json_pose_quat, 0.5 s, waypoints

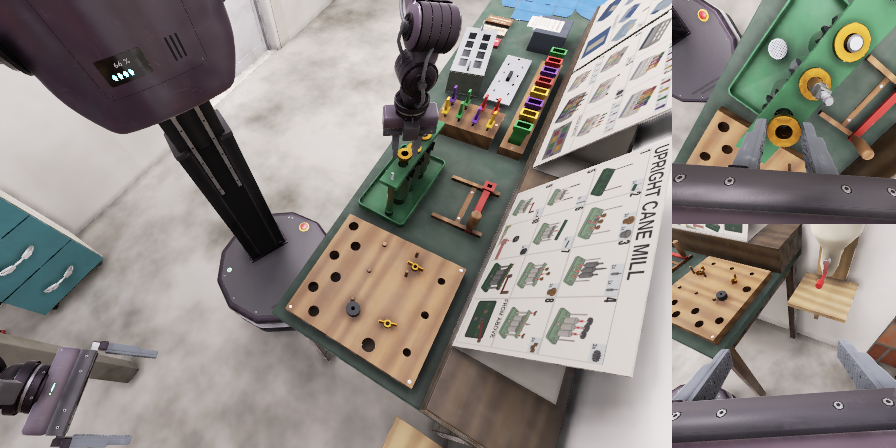R 462 -283 213, 47 67 -57, 82 -57 0, 110. L 284 398 181, 0 0 -100, 56 83 0, 35. Base. Camera 680 18 766, -47 20 -86, 53 84 -9
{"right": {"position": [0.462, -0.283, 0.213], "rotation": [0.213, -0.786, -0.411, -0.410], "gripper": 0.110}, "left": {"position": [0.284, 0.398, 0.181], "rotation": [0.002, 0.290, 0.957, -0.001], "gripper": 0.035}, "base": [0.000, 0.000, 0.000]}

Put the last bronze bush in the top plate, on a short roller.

{"right": {"position": [0.461, -0.283, 0.213]}, "left": {"position": [0.284, 0.397, 0.169], "gripper": 0.024}}
